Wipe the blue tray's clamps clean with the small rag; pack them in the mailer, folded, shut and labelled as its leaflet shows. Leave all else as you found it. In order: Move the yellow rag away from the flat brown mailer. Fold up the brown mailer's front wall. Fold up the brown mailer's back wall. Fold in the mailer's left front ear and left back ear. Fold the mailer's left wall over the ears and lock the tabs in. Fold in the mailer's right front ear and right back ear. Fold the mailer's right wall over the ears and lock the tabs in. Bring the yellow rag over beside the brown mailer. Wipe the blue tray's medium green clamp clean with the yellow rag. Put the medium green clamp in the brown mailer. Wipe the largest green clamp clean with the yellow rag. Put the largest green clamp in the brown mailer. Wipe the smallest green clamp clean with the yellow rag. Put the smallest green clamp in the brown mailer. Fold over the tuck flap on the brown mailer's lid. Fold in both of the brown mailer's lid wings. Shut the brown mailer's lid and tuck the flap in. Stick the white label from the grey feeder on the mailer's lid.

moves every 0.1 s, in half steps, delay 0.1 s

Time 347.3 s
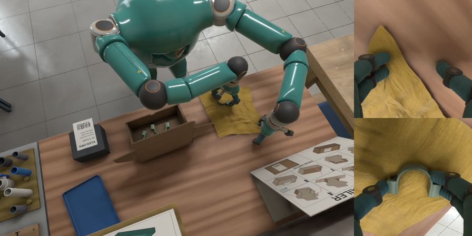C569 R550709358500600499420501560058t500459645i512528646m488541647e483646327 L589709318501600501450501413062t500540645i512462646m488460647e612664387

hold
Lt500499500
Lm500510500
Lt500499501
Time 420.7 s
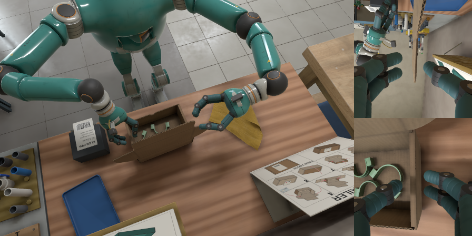C569 R457690306532589467410517460027t500478645i512522647m488521647e366646338 L519645309412527461540500408026t500522646i512479646m488479647e567651403

R502536504t500504500i500495500m500495500e497508499 L463500484t500494500i500505500m500505500
R502532504497502499500t500504500i500495500m500495500e497510499 L466500485t500494500i500505500m500505500
R502530504t500504500i500495500m500495500e500512500 L470502488t500494500i500505500m500505500
R501516502t500504500i500495500m500495500 L481500494497500499500t500494500i500505500m500505500
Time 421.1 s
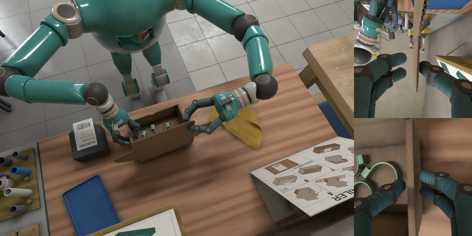C569 R458697307531589466410517461016t500482645i512516647m488516647e366648337 L511646305412528462539499408014t500515646i512484647m488484647e564651400

R501506502t500504500i500495500m500495500 Lt500494500i500505500m500505500
Rt500504500i500495500m500499500 Lt500494500i500505500m500505500
Rt500504500i500495500 Lt500495500i500505500m500506500
Rt500501500i500499500m500498500 Lt500499500i500505500m500506500
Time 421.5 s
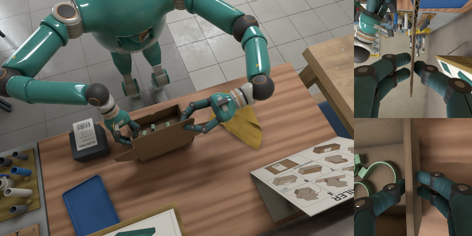C569 R458699307531588465410517461008t500486645i512511647m488513647e366649337 L510646305412528462539498408001t500508646i512490647m488490647e563651399

Rt500510495i500491496m500490496 Lt500494497i500504498m500504498
Rt500520489i500483491m500482492 Lt500483491i500511495m500512494
Rt500527484i500478488m500477488 Lt500473483i500518490m500519489
Rm500478489 Lt500471481i500521489m500522488
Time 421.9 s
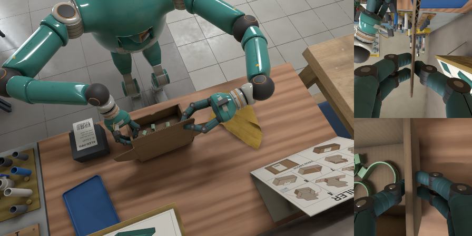C569 R458699307531589466410517461004t500488645i512509646m488511646e366649337 L510646305412528462539498408000t500507646i512492646m488492647e564651399

L498500505487502495500
R503500501 L499502512472502487500
R504500503502500499500 L499504516460500482500
R504500503 L498506519453500481500i500521489
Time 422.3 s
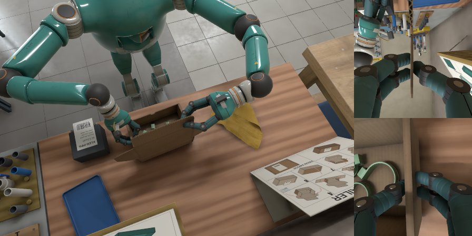C569 R458699307531589466410517461004t500489644i512509646m488510646e366649337 L510646306413528459538483409000t500506645i512491646m488493646e565651401

R504500503 L498508519450500480500
R505500502 L500512518449500478500i500523488m500519489
R506502504 L503516516449502478500
R508502503500502500500 L505520515449502478500t500472482m500518490
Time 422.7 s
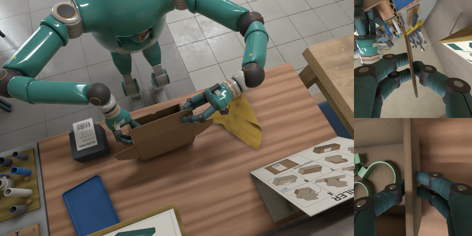C569 R459699308531589466409517461004t500489644i512509646m488510646e367649337 L509647311417522448531441425000t500506645i512490646m488494645e573657410

R509502505 L506524513447502479500
R509502505 L508526512447502479500
R508500503 L510528511449500478500
R508500503502502499500 L510528511450500480500
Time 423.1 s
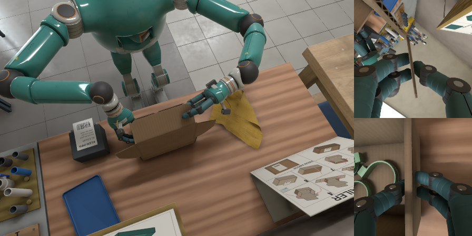C569 R461699309531589466409517462004t500488644i512509646m488510646e368649336 L509649314419514443520416450000t500506645i512491646m488494646e575663415

R509502505 L512530507450502480500e503550521
R509502505500502500500 L512530503450502480500
R508502503 L512530503450500480500
R508502503 L514530502450500480500
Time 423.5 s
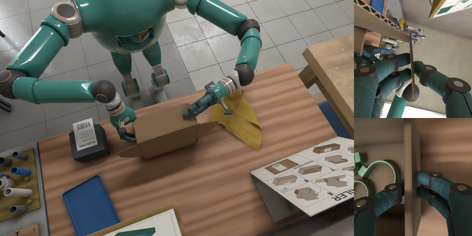C569 R462699310530589465408517463004t500488644i512509646m488510646e370649336 L510653316420504440506401486000t500506645i512491646m488494646e576674419

R506502504 L513530500447500479500
R506502504 L513528498448500481500
R505502502500502500500 L513528494450500480500
R503502501 L514526491450500480500
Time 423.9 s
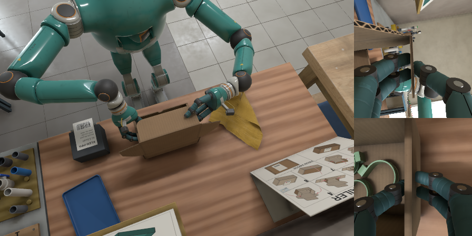C569 R464699311530589465408517464004t500488644i512509646m488510646e372649335 L512658316419492441491404525000t500506645i512492646m488493646e572688419

R503502501 L513526489450500480500
R503502501 L513526489451500482500
R503502501 L514522491457500485500
R503502501 L512518492467500487500
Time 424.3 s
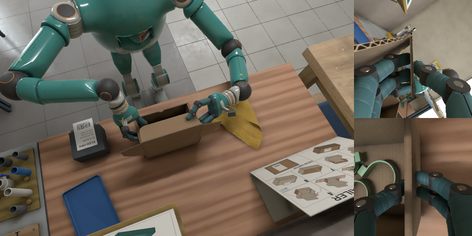C569 R464699311530589465408517464004t500488644i512509646m488510646e373649335 L513662314417483447479422559000t500506645i512492646m488493646e564699416

L509514496483498493500
Ri500480490m500481491
L505508497499500498500
hold
hold
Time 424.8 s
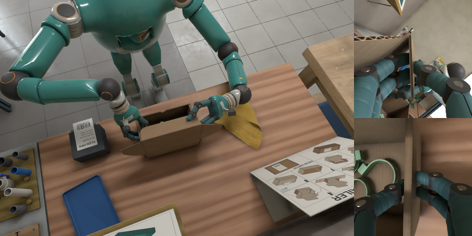C569 R465699311530589465408517464004t500488645i512509646m488509646e373649335 L514663314417480448475430567000t500506645i512491646m488493646e561702414

R500500500
hold
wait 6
Rm500482491 L505506497503500501500t500474483i500522488m500518491
Rt500513494i500490496m500491496 L506502499513500505500t500487493i500511495m500509496
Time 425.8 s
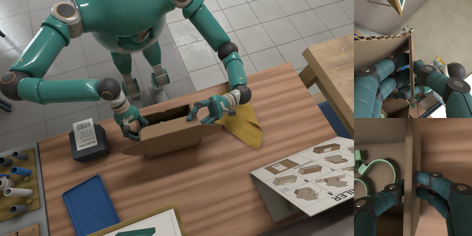C569 R465699311530589465408517464004t500488645i512509646m488509646e374649335 L514663314417480448475430567000t500506645i512491646m488493646e561702414

R496500497t500499500i500500501m500500501 L505498502527502509500t500501500i500500501m500500501
Rt500499500i500502500m500502500 L503490505540502514500t500501500i500498500m500499500
R497500499t500498500i500503500m500503500 L501486506549500518500t500502500i500497500m500497500
R499498498t500498499i500504499m500504499 L499484507550500520500t500502499i500496499m500496499
